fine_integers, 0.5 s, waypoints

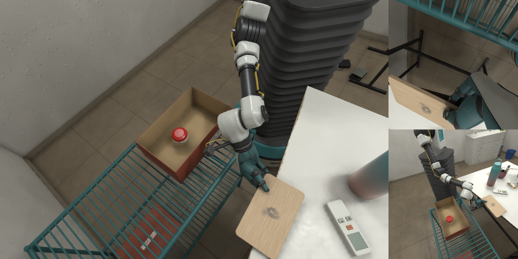R 606 -337 80, 88 46 -16, -15 -6 -99, 2, tips 17 26 124, 21 44 123, 4 43 123, -12 47 121, -28 49 109. Camera 774 -502 728, -54 -2 -84, 11 99 -10
60638,-33654,8021,-15318,9405,-7885,247,1688,2583,12363,2050,4357,12323,356,4302,12327,-1228,4716,12137,-2753,4852,10942

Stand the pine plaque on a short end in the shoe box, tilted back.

52001,-42255,16557,-14296,10321,-5416,0,1940,6342,10654,1750,2055,10822,579,3551,11858,-1227,4708,12137,-2758,4844,10941
